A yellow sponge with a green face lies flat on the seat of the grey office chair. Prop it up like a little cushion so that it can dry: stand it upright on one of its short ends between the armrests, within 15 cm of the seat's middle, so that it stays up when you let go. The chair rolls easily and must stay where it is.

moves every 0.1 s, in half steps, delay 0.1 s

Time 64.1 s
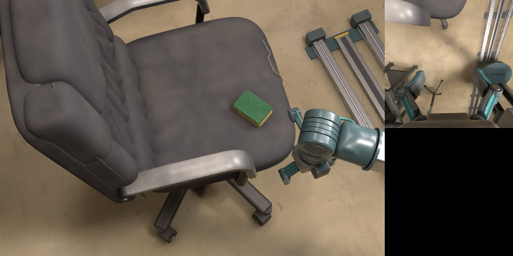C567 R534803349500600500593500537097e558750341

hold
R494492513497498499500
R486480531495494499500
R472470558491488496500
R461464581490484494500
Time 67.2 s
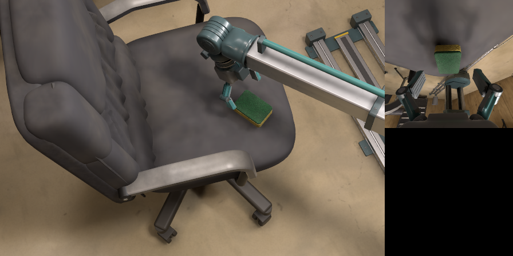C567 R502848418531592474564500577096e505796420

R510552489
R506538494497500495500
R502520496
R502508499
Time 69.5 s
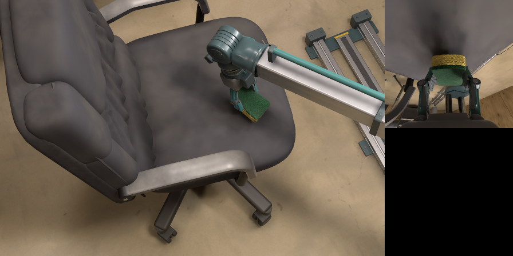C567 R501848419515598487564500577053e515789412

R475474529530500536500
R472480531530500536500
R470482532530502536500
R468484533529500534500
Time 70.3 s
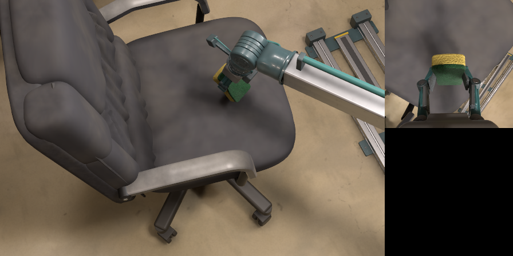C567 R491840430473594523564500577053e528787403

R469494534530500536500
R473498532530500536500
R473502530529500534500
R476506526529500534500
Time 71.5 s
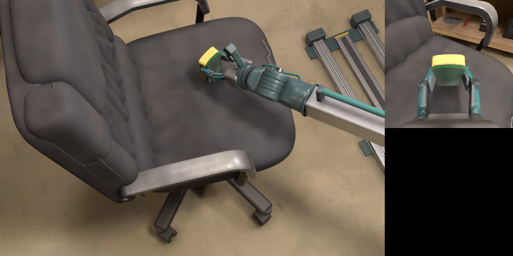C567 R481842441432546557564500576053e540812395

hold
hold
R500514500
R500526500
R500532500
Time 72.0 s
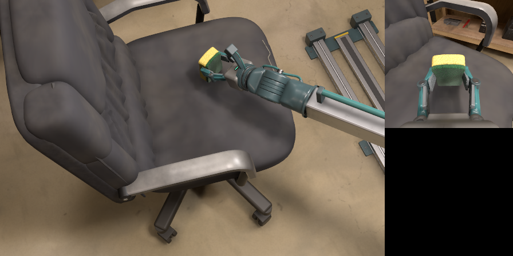C567 R481843441432546557565500576053e540813395

R500526500
hold
R500506500
hold
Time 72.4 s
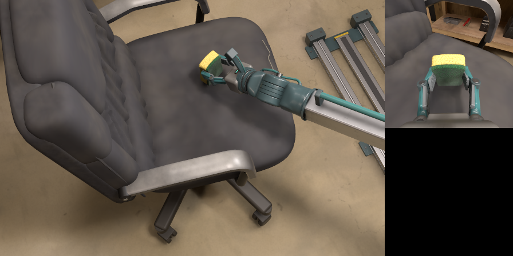C567 R481847441432546557565500576053e540816395

hold
R500502500500500500535
hold
hold
hold
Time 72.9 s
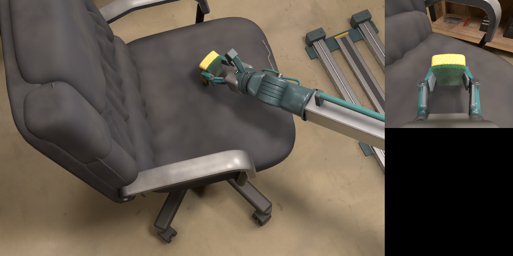C567 R481847441432546557564500576061e540817395

hold
hold
hold
hold
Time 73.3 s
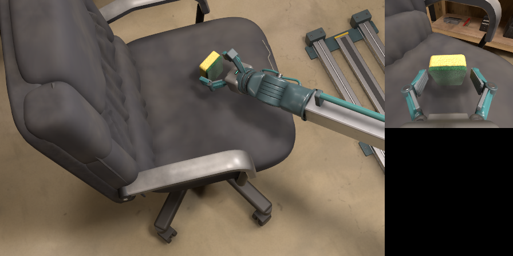C567 R481847441432546557565500576088e540817395

R507494496500500500508
R519486484
R536470470
R549452457
R556436453
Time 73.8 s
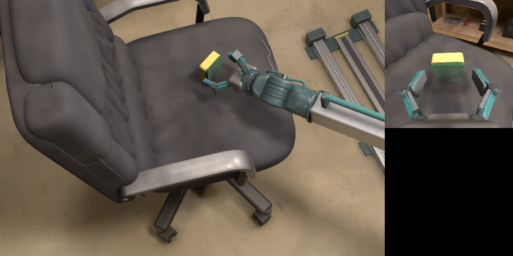C567 R486843436432546557565500576096e546812391

R556424453
R547420461
R536422470
R521440481
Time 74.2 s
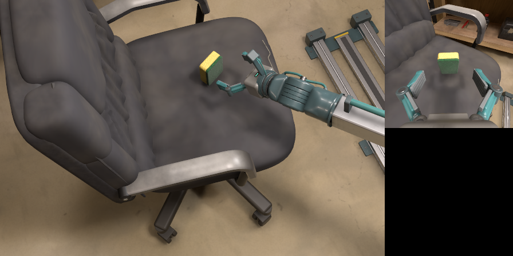C567 R495829429432546557565500576096e555800384

R510466489
hold
R500498500
hold
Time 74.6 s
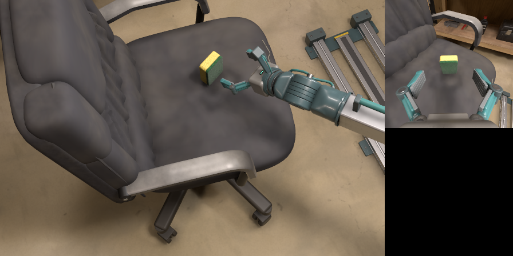C567 R496825428432546557565500576096e556796383

hold
hold
hold
hold
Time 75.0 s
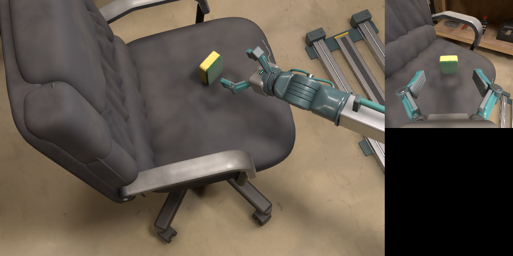C567 R496825428432546557565500576096e556796383

hold
hold
hold
hold
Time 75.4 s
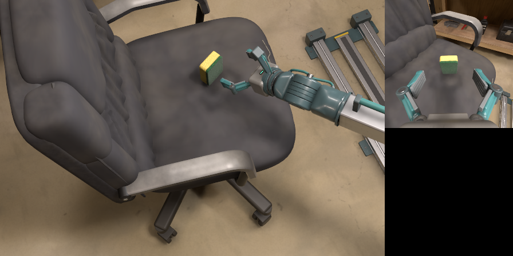C567 R496825428432546557565500576096e556796383

done
